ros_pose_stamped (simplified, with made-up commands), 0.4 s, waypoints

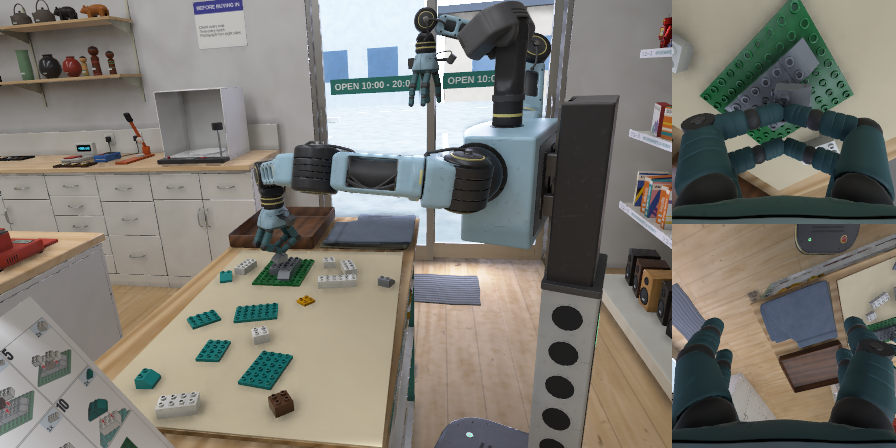R 359 -310 426, 0 0 -100, 0 100 0, 112, tips 19 -66 131, 19 66 131, -19 66 131, -19 -66 131. L 585 170 68, -1 0 -100, 33 94 -1, 0, tips 19 6 109, 19 -7 109, -19 -5 108, -19 6 108. Base. Camera -171 1039 518, 52 -80 -31, -85 -53 -6
right_pose: {position: {x: 0.3594, y: -0.3104, z: 0.4261}, orientation: {x: 0.000, y: -1.000, z: -0.001, w: 0.001}}
right_gripper: {position: 0.1117}
right_thumb: {thumb_x: 0.0186, thumb_y: -0.0658, thumb_z: 0.1312}
right_index: {index_x: 0.0186, index_y: 0.0657, index_z: 0.1312}
right_middle: {middle_x: -0.0186, middle_y: 0.0657, middle_z: 0.1312}
right_ring: {ring_x: -0.0186, ring_y: -0.0657, ring_z: 0.1312}
left_pose: {position: {x: 0.5853, y: 0.1695, z: 0.0680}, orientation: {x: -0.168, y: -0.986, z: 0.002, w: 0.003}}
left_gripper: {position: 0.0000}
left_thumb: {thumb_x: 0.0186, thumb_y: 0.0062, thumb_z: 0.1087}
left_index: {index_x: 0.0186, index_y: -0.0072, index_z: 0.1092}
left_middle: {middle_x: -0.0186, middle_y: -0.0054, middle_z: 0.1082}
left_ring: {ring_x: -0.0186, ring_y: 0.0057, ring_z: 0.1081}
base: {forward: 0.0000, left: 0.0000, turn_left: 0.000}

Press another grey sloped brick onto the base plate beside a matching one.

right_pose: {position: {x: 0.3595, y: -0.3103, z: 0.4261}, orientation: {x: 0.000, y: -1.000, z: -0.001, w: 0.001}}
left_pose: {position: {x: 0.5923, y: 0.2024, z: 0.0679}, orientation: {x: 0.104, y: -0.995, z: 0.003, w: 0.003}}
left_thumb: {thumb_x: 0.0186, thumb_y: 0.0013, thumb_z: 0.1045}
left_index: {index_x: 0.0186, index_y: 0.0006, index_z: 0.1027}
left_middle: {middle_x: -0.0186, middle_y: 0.0012, middle_z: 0.1027}
left_ring: {ring_x: -0.0186, ring_y: -0.0011, ring_z: 0.1032}
